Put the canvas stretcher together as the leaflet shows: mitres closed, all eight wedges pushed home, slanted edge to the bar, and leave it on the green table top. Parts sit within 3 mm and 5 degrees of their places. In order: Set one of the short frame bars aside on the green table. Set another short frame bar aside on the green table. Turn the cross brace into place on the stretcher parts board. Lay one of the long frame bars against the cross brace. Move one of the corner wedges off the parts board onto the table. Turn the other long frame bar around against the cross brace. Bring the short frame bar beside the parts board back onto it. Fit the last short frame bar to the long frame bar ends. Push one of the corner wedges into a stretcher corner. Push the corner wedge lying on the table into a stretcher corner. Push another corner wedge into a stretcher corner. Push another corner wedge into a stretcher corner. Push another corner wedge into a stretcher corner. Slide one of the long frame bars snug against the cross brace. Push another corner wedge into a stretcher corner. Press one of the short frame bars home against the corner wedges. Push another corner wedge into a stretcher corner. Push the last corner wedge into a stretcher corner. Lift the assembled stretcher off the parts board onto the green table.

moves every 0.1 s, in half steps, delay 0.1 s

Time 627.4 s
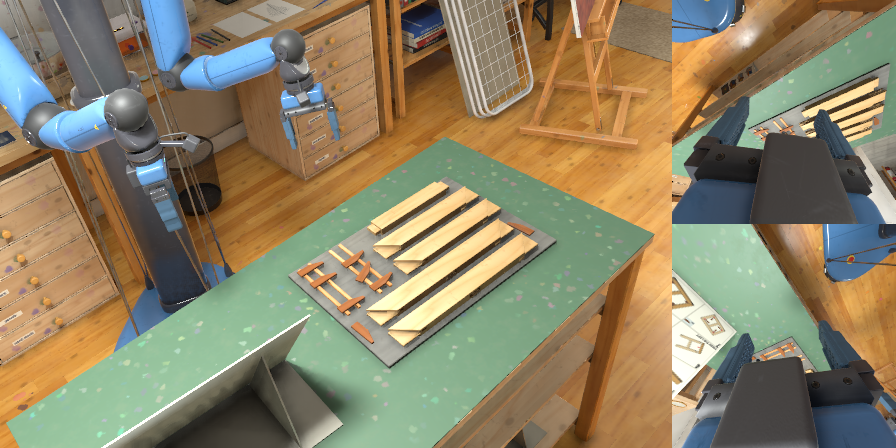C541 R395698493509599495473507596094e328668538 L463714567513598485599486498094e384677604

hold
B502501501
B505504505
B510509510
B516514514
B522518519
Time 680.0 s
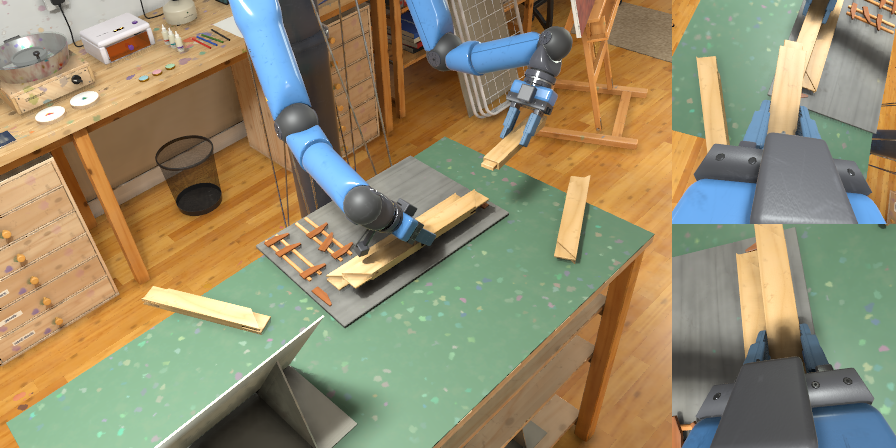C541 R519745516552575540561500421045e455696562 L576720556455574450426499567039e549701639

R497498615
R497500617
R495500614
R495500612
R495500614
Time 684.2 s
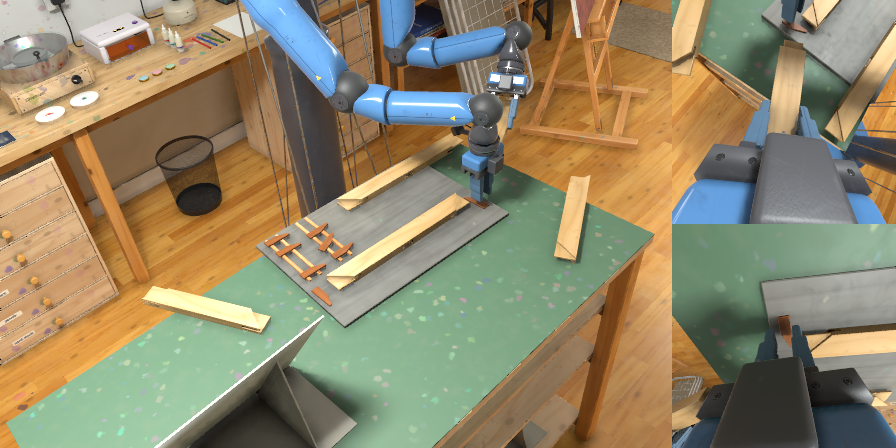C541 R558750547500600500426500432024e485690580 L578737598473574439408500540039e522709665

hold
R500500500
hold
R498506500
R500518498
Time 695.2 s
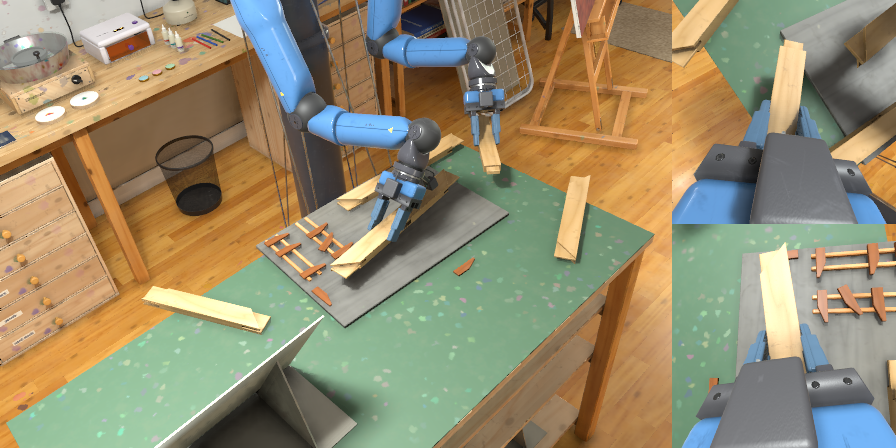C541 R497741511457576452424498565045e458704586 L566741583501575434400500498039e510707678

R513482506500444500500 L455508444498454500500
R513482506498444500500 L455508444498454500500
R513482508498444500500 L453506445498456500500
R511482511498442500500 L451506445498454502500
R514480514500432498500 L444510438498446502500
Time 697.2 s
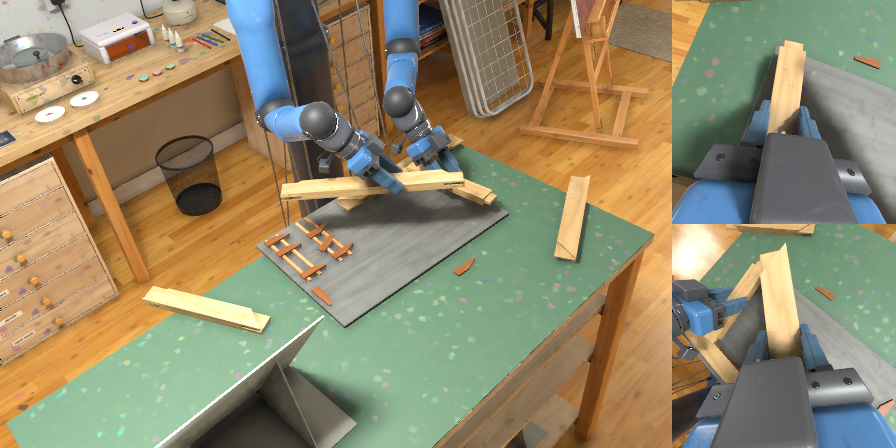C541 R509720529567574499498500400045e438708595 L543745556549574455432500427039e523709661

hold
hold
L500520502498500498500
L500540500496500497500
L500536500
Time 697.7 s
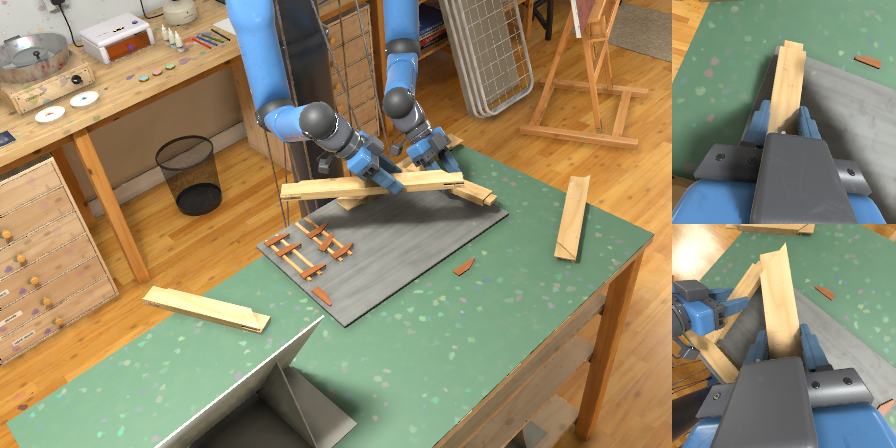C541 R509720529567574499498500400045e438708596 L543747556550574455432500426039e523709662

L500522502
L497510504
L495504507
L493500509
L493500507
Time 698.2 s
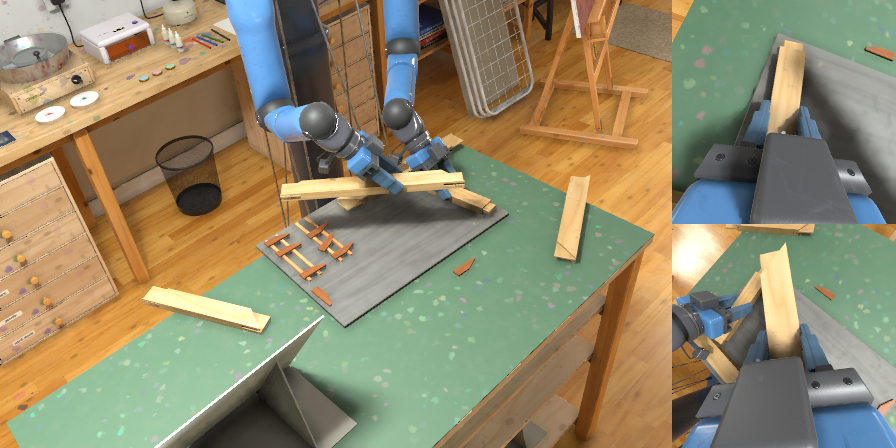C541 R509720528567574499498500400045e438708596 L543753556550573454432500427039e523709663

L495502507
L497502506
hold
L502500500
L508498503
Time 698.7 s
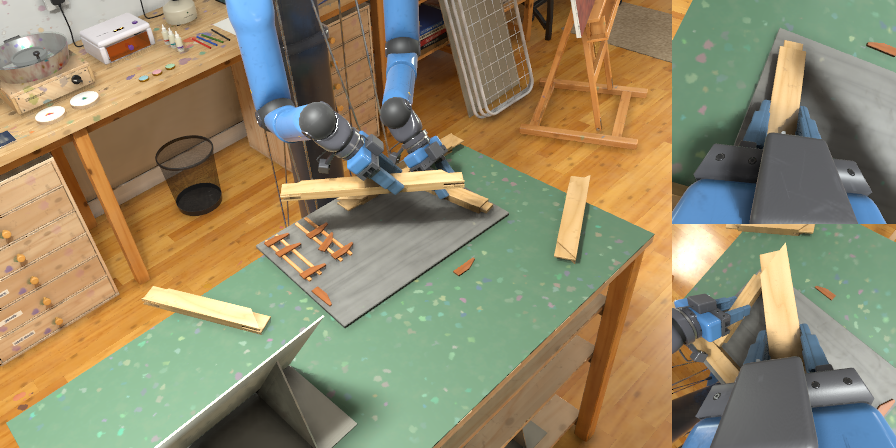C541 R509720528567574499498500400045e438708596 L541754558550574454432500427039e523709664

L507498505498502498500
L496498499498510498500
L485500494500518500500
L477500491500520500500
L477498493498518500500
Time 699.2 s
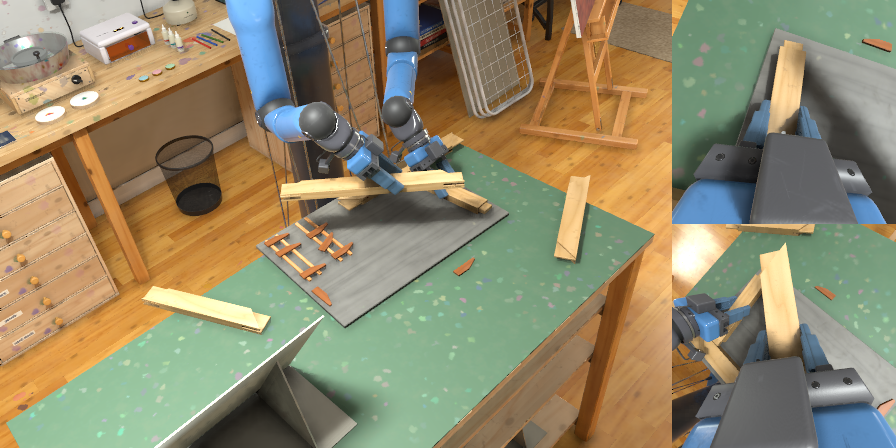C541 R509720529567574499498500400045e438708596 L541753558547573451427500431039e524709666

L478498497498512500500
L484500502500506500500
L489500505
L491498507
L496498503498500500500
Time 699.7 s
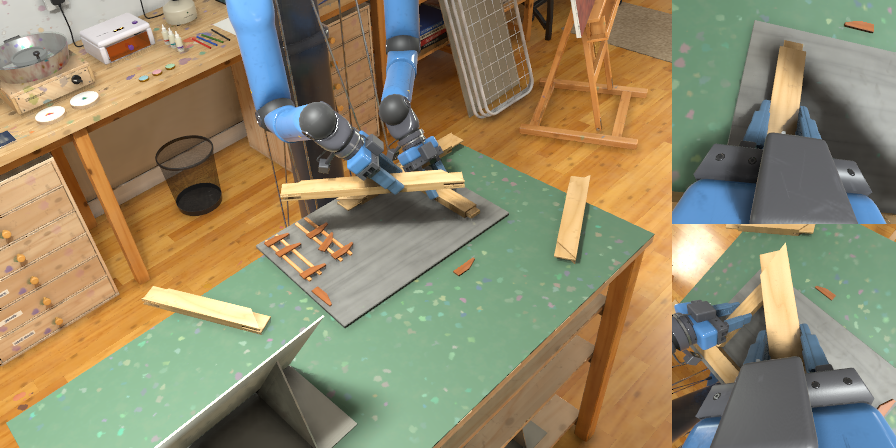C541 R509720529567574499498500400045e438708596 L536754557541574446421500439039e524709668

hold
L500500500
hold
hold
L500500500500500500510
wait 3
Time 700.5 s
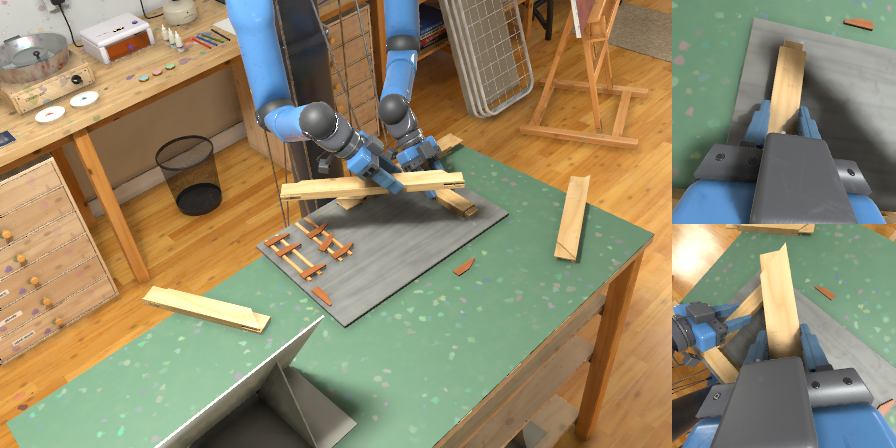C541 R509720529567574499498500400045e438708596 L535754558541574446421500439039e524709668

hold
hold
hold
hold
R546520506500490500500 L492466511
R593540510500478500500 L487436522500502502500
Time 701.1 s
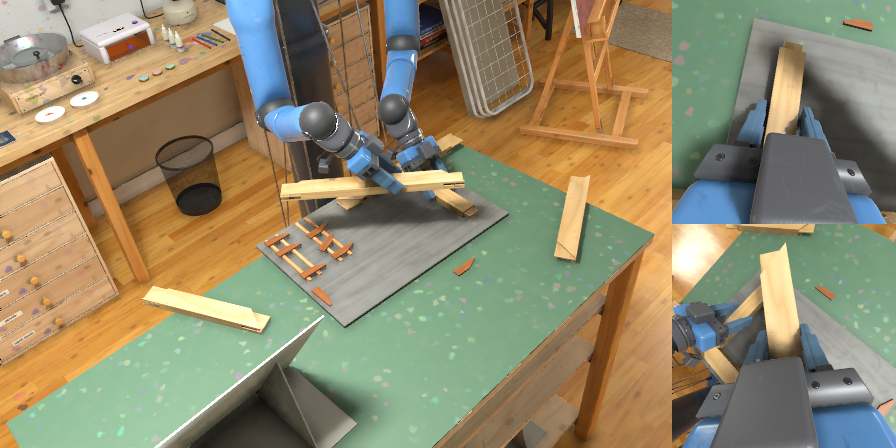C541 R510720529567574499499500400045e438708596 L535753558541573446421500439049e524709668

R609544512500474500500 L486432532506512513500
R607544514500474500500 L489438541513522524500
R607544514500474500500 L487444551514532534500
R605542514500476500500 L482448558513540542500
R603542514500476500500 L482448562510542544500
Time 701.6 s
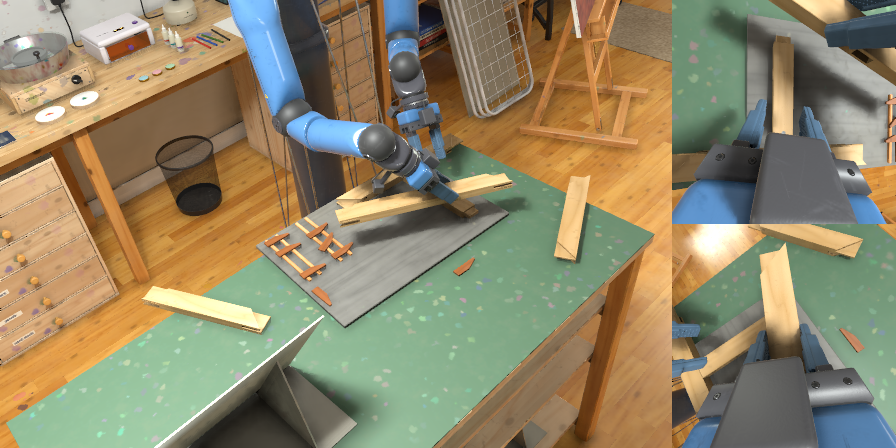C541 R540733532565574516524501403045e450706584 L531735569514584447412486455049e524708676

R603544514498474500500 L482446560506544545500
R603542512498476500500 L482444558502544545500
R597540511500478500500 L483446554498540542500
R559524508500486500500 L489464535496526528500
R520506503
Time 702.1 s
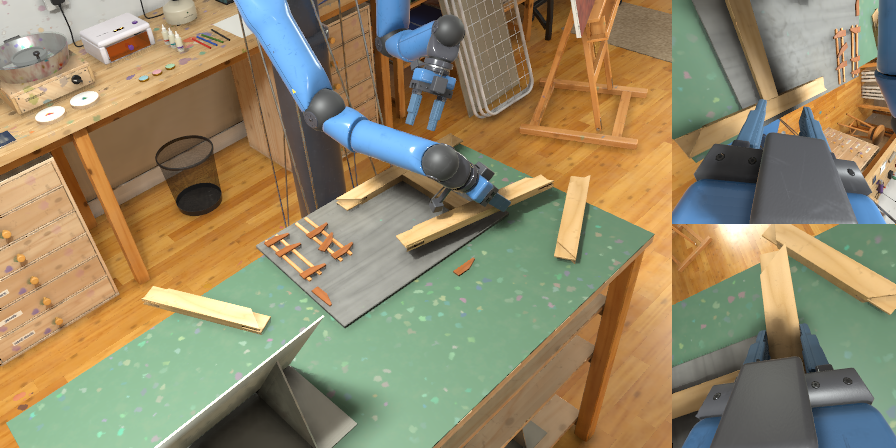C541 R567745536560574531545501411045e471695571 L526721585461580454413451489049e518708677

hold
L496498501
hold
hold
hold
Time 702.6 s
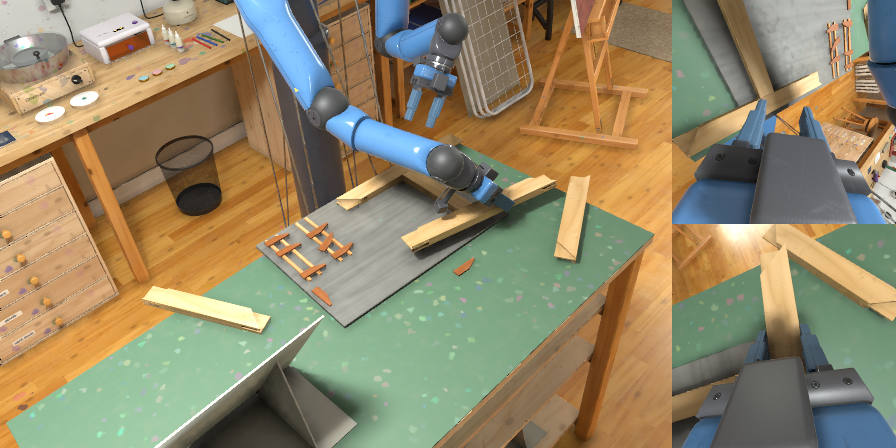C541 R568745536560574531546500411045e473694570 L525720585459579454414450491049e517708677

hold
R498520500
R498542500
R498538500
R500522500498500502500
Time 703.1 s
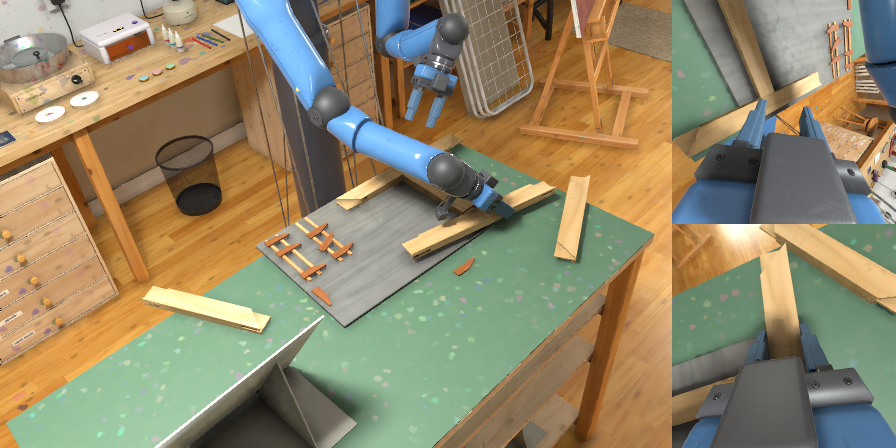C541 R568751536560574531546500411045e474693569 L526720585459579454414450491049e517708677

R497510504
R495502509
R494500511
R495500507
R495500505
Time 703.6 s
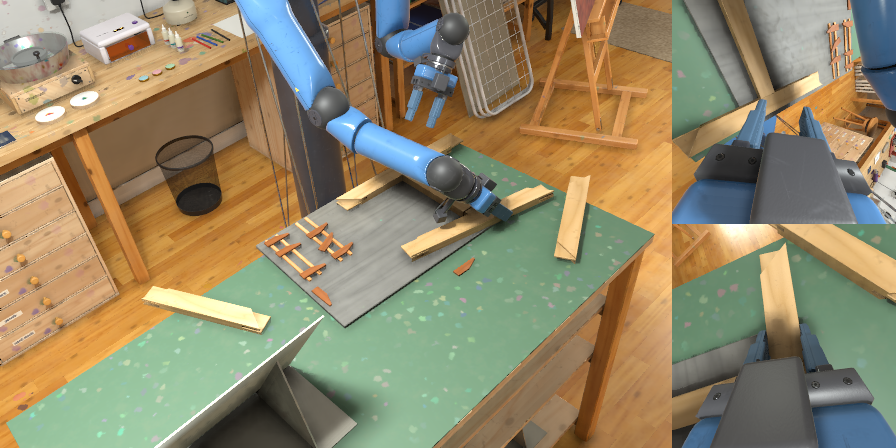C541 R567754537559574530546500411045e473694570 L526720585459579454414450491049e517708677

R497502506
hold
R502500502
R506500503
R509500507500498500500
R504500513500490500500
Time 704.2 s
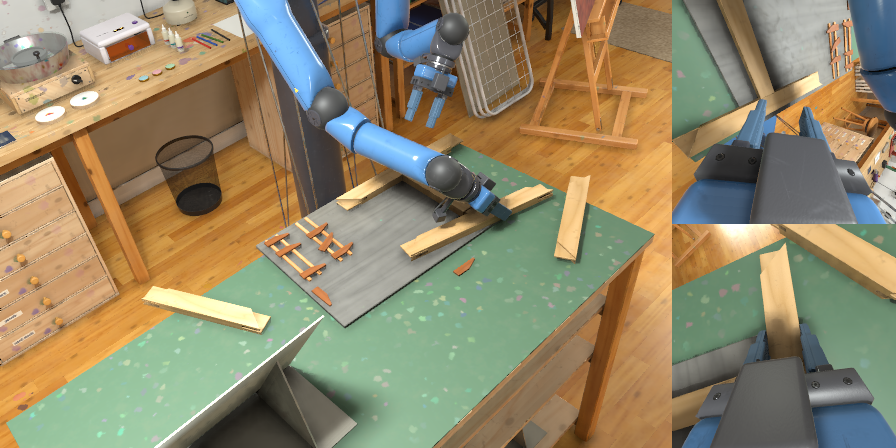C541 R567754538560574531546500411045e473694571 L526720585459579454414450491049e517708677

R498500516500482500500
R492500517500480500500
R488498515500482500500
R486498512500488500500
R489500509500492500500
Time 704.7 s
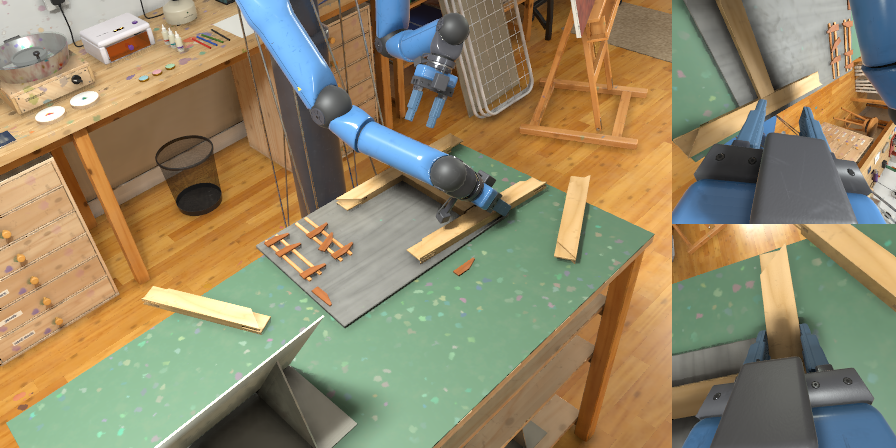C541 R567754542555574539558500419045e475693570 L526720585459579454414450491049e517708677

R491500509
R491498509
hold
hold
hold
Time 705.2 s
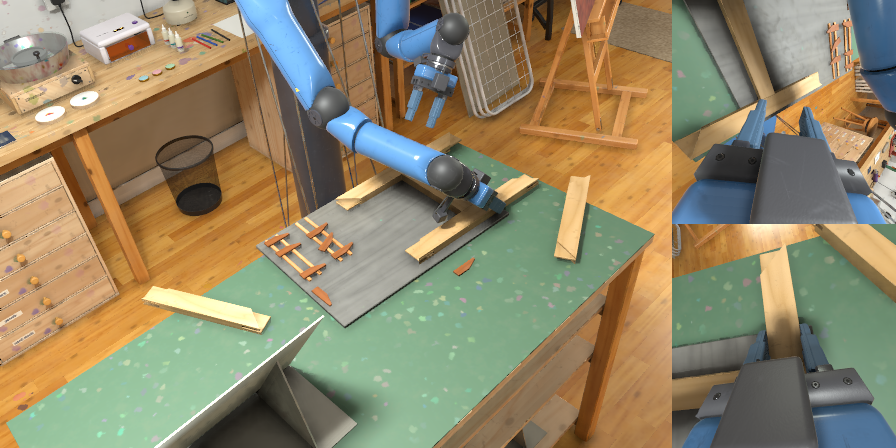C541 R564754544553574541561500421045e473694571 L526720585459579454414450491049e517708677

hold
hold
R500500502500500500510
hold
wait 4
R489460490
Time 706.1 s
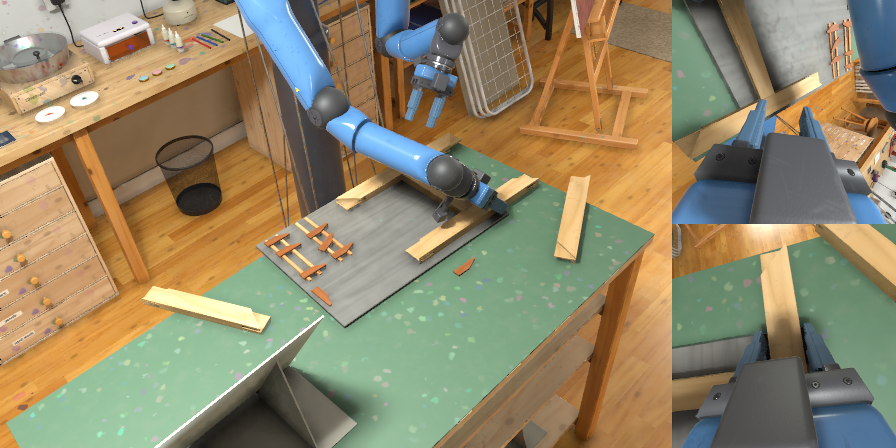C541 R564754545553574541561500421055e473694571 L526720585459579454414450491049e517708677

R472424480500502502500
R439436472499508504500
R412466466499514504500
R394486462499518506500
R388496459499520506500
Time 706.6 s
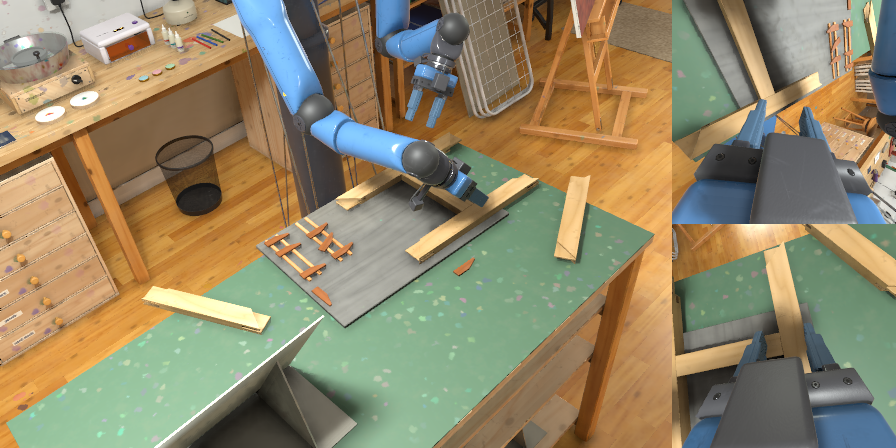C541 R549741537555576536554500416055e464699574 L526720585458579454414450491049e517708677

R387502457497520506500
R389502457497520506500
R389502457499522506500
R387502457499522504500
R384502458499520504500
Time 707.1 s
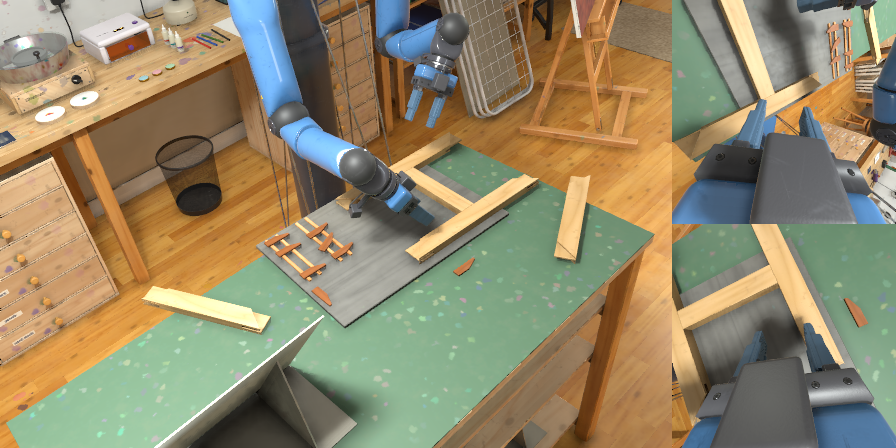C541 R518741525557579523536501407055e448705581 L526720585459579454414450491049e517708677

R386500459497520504500
R387500457498522502500
R387502457500522502500
R389500457500522502500
R387500457500520502500
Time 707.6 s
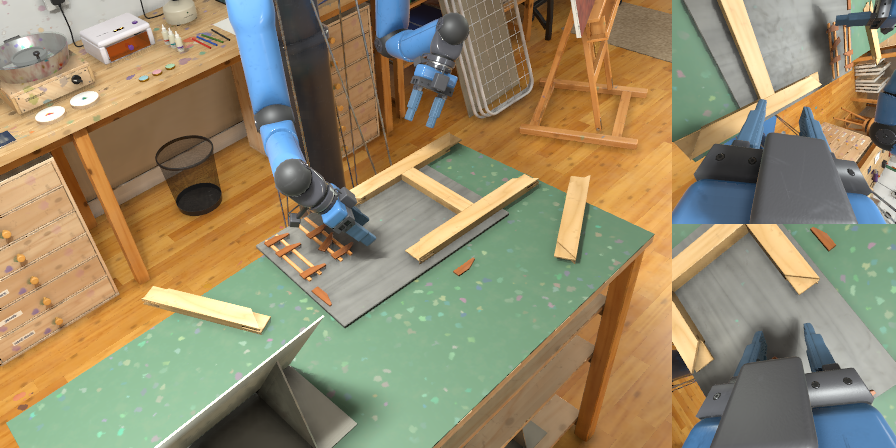C541 R487741513559580510516500401055e439707585 L526720585459579454414450491049e517708677

R385502456498520500500
R387502457498522500500
R387500457500522500500
R387498457500522500500
R387500457498522498500
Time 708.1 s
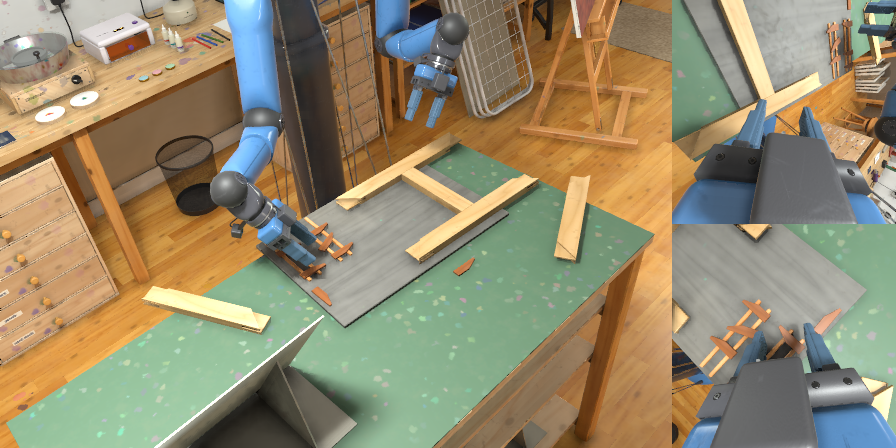C541 R455741501561580497496499400055e432706582 L526720585459579454414450491049e517708677

R385500456498522498500
R385500456500522498500
R387498457501522496500
R387498457499520496500
R387500457499520496500
